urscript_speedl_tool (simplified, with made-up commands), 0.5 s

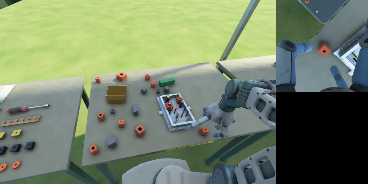R 368 574 318, 0 100 0, -17 0 99, 72, tips 0 -46 157, 124 0 138, 0 46 157, -124 0 138. Base. Camera 652, 0 71 70, 100 0 0

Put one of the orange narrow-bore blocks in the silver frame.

speedl(in_tool([0.000, -0.001, 0.057, 0.00, 0.00, 0.02]), a=5)
rq_move(205)
set_thumb([0.000, 0.041, 0.000])
set_index([0.000, 0.000, 0.000])
set_middle([0.000, -0.036, 0.000])
set_ring([0.000, 0.000, 0.000])
set_base([0.000, 0.000, 0.000])
